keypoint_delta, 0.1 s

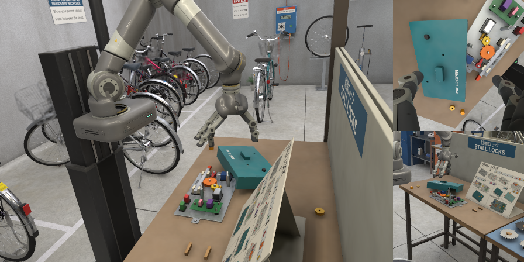R 89 432 948, -2 100 -1, -99 -2 -14, 138, tips 0 -82 177, 30 124 157, 0 79 179, -30 125 157. Base. Camera 599, -4 38 93, 99 10 0

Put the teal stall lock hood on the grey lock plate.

R508506503481503500509497501t500507499m500491499r500500501 B500500500
